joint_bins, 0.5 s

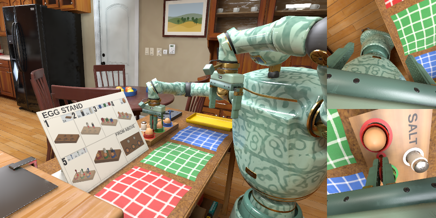R joints 44 78 -24 116 126 -123 34, 433 -422 851, 0 0 -100, 63 -78 0, 7. L joints 148 16 -92 112 164 -103 125, 348 13 1064, 0 0 -100, 0 -100 0, 110. Torso joints 193. Base. Camera 788 571 1252, -37 -89 -28, -93 37 4

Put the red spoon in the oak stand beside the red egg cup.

127 129 128 128 128 129 127 74 128 128 128 128 128 128 128 255 128 128 128 128
